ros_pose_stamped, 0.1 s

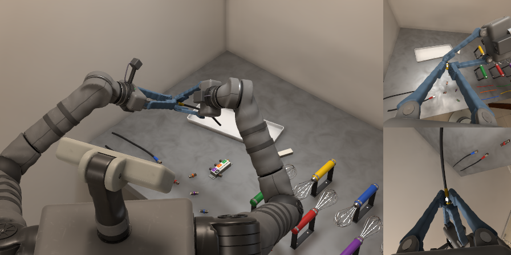R 658 -130 279, 53 65 -54, -77 9 -64, 10. L 646 -99 297, 38 -74 -56, -87 -50 6, 8. Camera -781 -170 1515, 73 0 -68, -3 -100 -4
right_pose: {position: {x: 0.6577, y: -0.1296, z: 0.2791}, orientation: {x: -0.674, y: 0.564, z: 0.006, w: 0.477}}
right_gripper: {position: 0.0100}
left_pose: {position: {x: 0.6460, y: -0.0990, z: 0.2968}, orientation: {x: 0.770, y: -0.432, z: 0.394, w: 0.257}}
left_gripper: {position: 0.0081}

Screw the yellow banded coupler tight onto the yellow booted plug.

right_pose: {position: {x: 0.6578, y: -0.1295, z: 0.2791}, orientation: {x: -0.675, y: 0.563, z: 0.006, w: 0.477}}
right_gripper: {position: 0.0000}
left_pose: {position: {x: 0.6460, y: -0.0991, z: 0.2968}, orientation: {x: 0.760, y: -0.448, z: 0.400, w: 0.249}}
left_gripper: {position: 0.0000}
